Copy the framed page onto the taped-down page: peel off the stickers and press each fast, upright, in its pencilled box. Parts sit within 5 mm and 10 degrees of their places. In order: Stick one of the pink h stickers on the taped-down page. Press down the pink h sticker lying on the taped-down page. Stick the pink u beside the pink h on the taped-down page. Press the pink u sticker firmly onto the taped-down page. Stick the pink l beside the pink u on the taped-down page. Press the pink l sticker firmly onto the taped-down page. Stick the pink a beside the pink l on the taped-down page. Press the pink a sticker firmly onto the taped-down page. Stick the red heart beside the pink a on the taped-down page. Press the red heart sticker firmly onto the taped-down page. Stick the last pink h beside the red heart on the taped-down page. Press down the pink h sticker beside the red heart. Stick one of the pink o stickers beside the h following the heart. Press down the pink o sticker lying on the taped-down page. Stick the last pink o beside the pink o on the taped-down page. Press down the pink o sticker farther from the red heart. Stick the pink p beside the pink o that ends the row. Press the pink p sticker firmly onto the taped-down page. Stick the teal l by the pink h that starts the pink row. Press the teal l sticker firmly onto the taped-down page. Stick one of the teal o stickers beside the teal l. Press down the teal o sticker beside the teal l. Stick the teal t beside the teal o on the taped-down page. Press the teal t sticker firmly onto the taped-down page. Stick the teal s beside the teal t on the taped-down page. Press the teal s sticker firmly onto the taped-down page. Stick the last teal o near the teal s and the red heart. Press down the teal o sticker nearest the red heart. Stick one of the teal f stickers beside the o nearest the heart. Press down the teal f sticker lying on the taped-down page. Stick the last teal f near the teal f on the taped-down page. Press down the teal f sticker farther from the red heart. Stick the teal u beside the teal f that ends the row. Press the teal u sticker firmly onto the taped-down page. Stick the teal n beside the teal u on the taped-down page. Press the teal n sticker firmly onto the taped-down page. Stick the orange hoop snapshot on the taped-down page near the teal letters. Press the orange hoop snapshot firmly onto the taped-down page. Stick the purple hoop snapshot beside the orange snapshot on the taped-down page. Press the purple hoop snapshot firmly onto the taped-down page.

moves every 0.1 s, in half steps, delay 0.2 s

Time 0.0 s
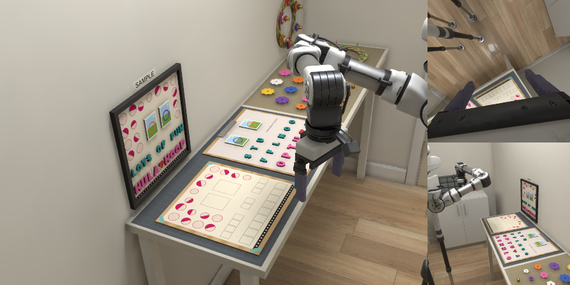C533 R545666448500600500425500434110e551627536

hold
B502499505
B505496517
B511492534
B516488550
B521486561
B522485567
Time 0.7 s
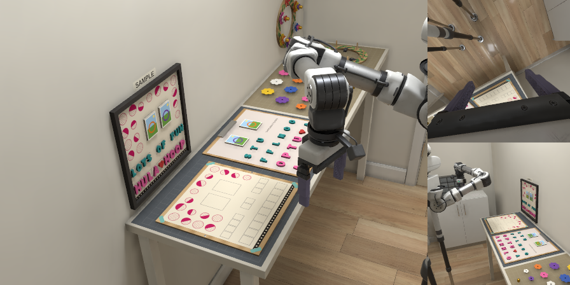C533 R546666443500600500429500429110e547627533

B523485568
B521486563
B518488554
B513491540
B507495523
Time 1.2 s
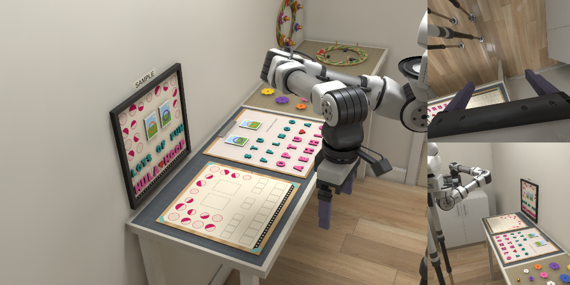C533 R550666428500600500448500415110e532627516

hold
hold
hold
hold
hold
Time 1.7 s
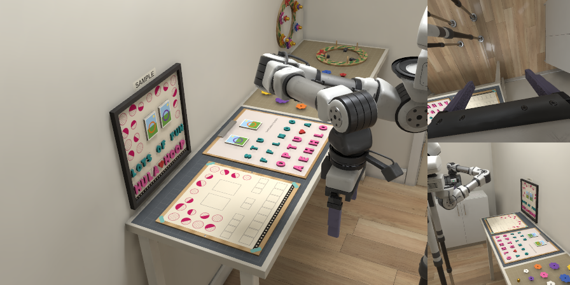C533 R552666425500600500453500412110e527627510

R500502525500506500460
R498506554500512500460
R497510585500516500460
R499512603500520500500
R499512611500524500460
R499512609500524500460
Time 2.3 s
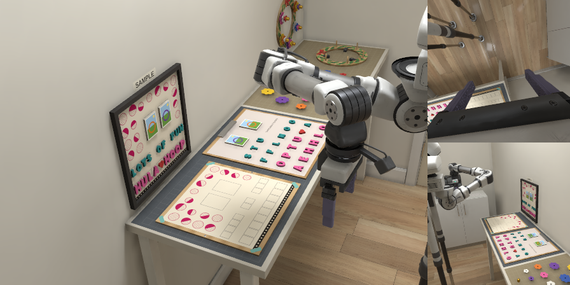C533 R551667434500600500446500416103e528628520

R498512607501524498471e550490618
R498514605501524498500e561488619
R497514603502524500500
R499514601500524500500
R498514599502524500500e579508601
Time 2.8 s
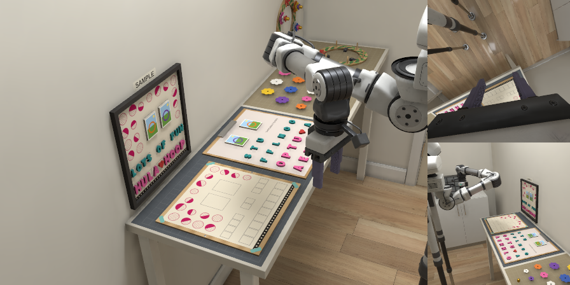C533 R551671462500600500430500429052e538629551

R498514597502524500500e592496598
R499514593502524500500e592506587
R498514591500524500500e592522579
R496516589500524500500e605508570
R498516587500524500500e611500563
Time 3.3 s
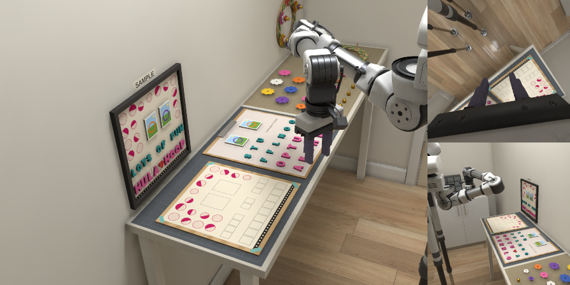C533 R551674488500600500416500446045e559632577

R499516586502524500500
R499516584502524500500
R498516581502524500500e590522535
R498516579500524500500e602498526
R499516576500524500500e597498519
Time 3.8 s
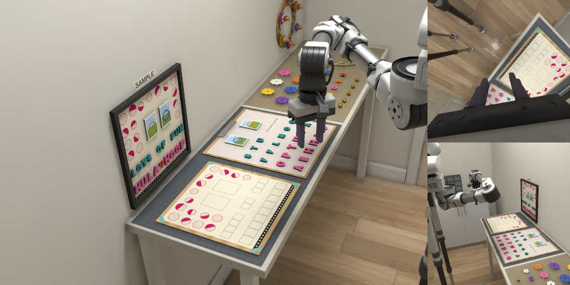C533 R550679510500600500406500465045e585637592

R499516574502524500500e581508514
R498518572502524500500
R498518570500524500500
R499518568500524500500
R499518566502524501500
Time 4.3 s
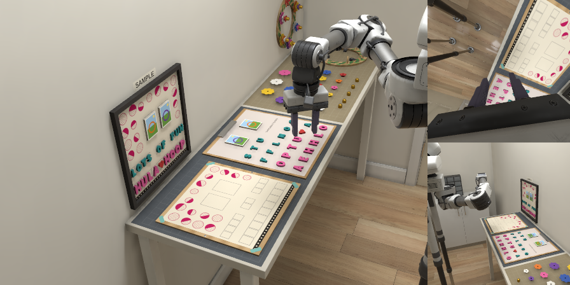C533 R549683530500600500401500486045e608639597

R498518562502524501500
R499518560500522500500
R499518558500522500500
R499518558502524500500
R501518555502526500500
